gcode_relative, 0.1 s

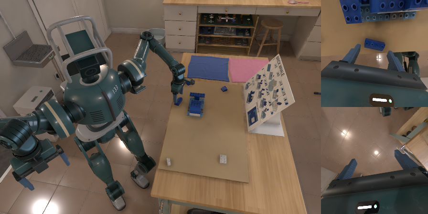R 339 -340 378, 0 0 -100, 0 100 0, 110. L 151 458 61, -1 0 -100, 32 -95 0, 78. Base. Camera 854 -283 1008, -54 45 -71, 68 73 -5

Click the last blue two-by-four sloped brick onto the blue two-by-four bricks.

G4 P0
